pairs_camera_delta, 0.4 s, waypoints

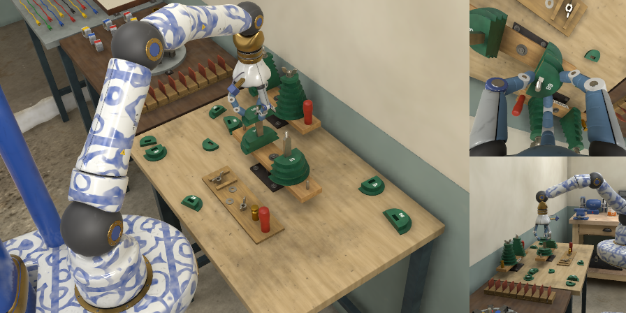R 50 -119 1438, 9 76 65, -51 -52 68, 42, tips 0 -31 147, 25 14 146, -24 15 145. Base. Camera 1040, -10 -74 -67

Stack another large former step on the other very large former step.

position x=+5 y=+37 z=+33 rotation rx=+0.1 ry=+0.0 rz=-0.1 grip=-15 thumb thumb_x=+0 thumb_y=+21 thumb_z=-8 index index_x=-21 index_y=-17 index_z=-11 middle middle_x=+20 middle_y=-15 middle_z=-10 | base forward=+0 left=+0 turn_left=+0.0
